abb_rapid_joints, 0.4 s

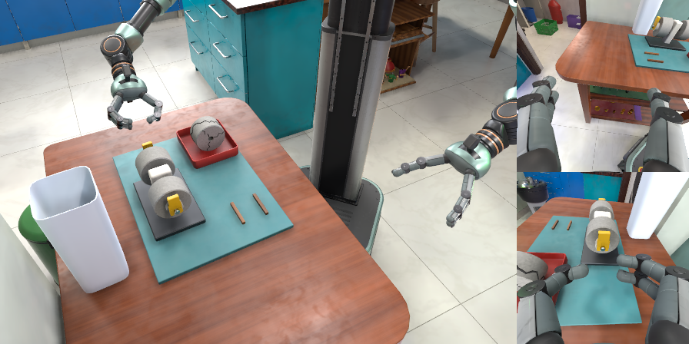R joints -17 53 80 133 -50 -19, 467 -413 127, 64 65 -42, 75 -65 13, 35, tips 0 -27 129, 12 25 131, -12 26 130. L joints -27 40 106 99 -29 20, 447 274 119, 70 -56 -44, -61 -79 4, 126, tips 0 75 145, 12 -74 147, -12 -74 147. Torso joints 768. Base. Camera 1097 188 731, -66 -29 -69, -38 92 -3
T_ROB_R: MoveAbsJ [-17.4,53.4,79.5,133.4,-49.6,-18.7], vmax, fine, tool0;
T_ROB_R: g_MoveTo 35.4;
T_ROB_R: Set_thumb [0.0,-27.1,129.0];
T_ROB_R: Set_index [11.5,25.3,130.9];
T_ROB_R: Set_middle [-11.5,25.6,130.4];
T_ROB_L: MoveAbsJ [-27.1,39.7,105.9,98.6,-28.7,20.3], vmax, fine, tool0;
T_ROB_L: g_MoveTo 126.1;
T_ROB_L: Set_thumb [0.0,75.2,145.4];
T_ROB_L: Set_index [11.5,-74.1,146.5];
T_ROB_L: Set_middle [-11.5,-74.1,146.5];
Set_torso [768.0];
Set_base [0.0,0.0,0.0];

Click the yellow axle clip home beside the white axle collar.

T_ROB_R: MoveAbsJ [-25.3,61.6,87.4,134.0,-39.9,-16.2], vmax, fine, tool0;
T_ROB_R: g_MoveTo 35.6;
T_ROB_R: Set_thumb [0.0,-27.3,128.8];
T_ROB_R: Set_index [11.5,25.2,131.0];
T_ROB_R: Set_middle [-11.5,25.7,130.3];
T_ROB_L: MoveAbsJ [-27.1,39.7,105.9,98.5,-28.7,20.4], vmax, fine, tool0;
Set_base [0.0,0.1,0.0];
